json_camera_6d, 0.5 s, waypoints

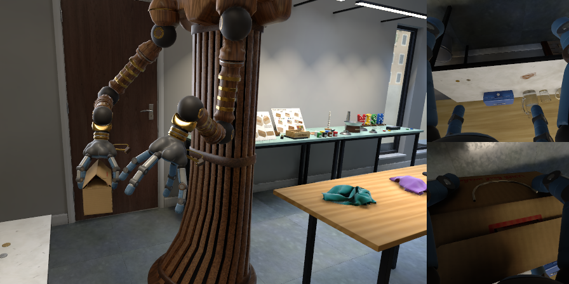R -467 170 1205, -2 99 -12, -43 -12 -89, 145, tips 0 -87 180, 81 -3 179, -1 78 180, -78 -1 180. L -193 150 910, -43 90 -5, 85 39 -36, 195, tips 0 110 179, 110 0 179, 0 -110 179, -110 0 179. Base. Camera 557, 3 -98 -20
{"right": {"position": [-0.467, 0.170, 1.205], "rotation": [0.901, -0.037, -0.433, -0.434, -0.120, -0.893], "gripper": 0.145, "thumb": [0.000, -0.087, 0.180], "index": [0.081, -0.003, 0.179], "middle": [-0.001, 0.078, 0.180], "ring": [-0.078, -0.001, 0.180]}, "left": {"position": [-0.193, 0.150, 0.910], "rotation": [0.306, 0.197, 0.932, 0.848, 0.389, -0.360], "gripper": 0.195, "thumb": [0.000, 0.110, 0.179], "index": [0.110, 0.000, 0.179], "middle": [0.000, -0.110, 0.179], "ring": [-0.110, 0.000, 0.179]}, "base": [0.000, 0.000, 0.000]}

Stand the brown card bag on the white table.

{"right": {"position": [-0.467, 0.170, 1.205], "rotation": [0.901, -0.039, -0.433, -0.434, -0.120, -0.893], "gripper": 0.130, "thumb": [0.000, -0.077, 0.181], "index": [0.063, 0.003, 0.179], "middle": [0.009, 0.067, 0.179], "ring": [-0.069, -0.009, 0.179]}, "left": {"position": [-0.193, 0.151, 0.910], "rotation": [0.306, 0.197, 0.931, 0.848, 0.389, -0.361], "gripper": 0.195, "thumb": [0.000, 0.110, 0.179], "index": [0.110, 0.000, 0.179], "middle": [0.000, -0.110, 0.179], "ring": [-0.110, 0.000, 0.179]}, "base": [0.118, 0.067, 0.048]}
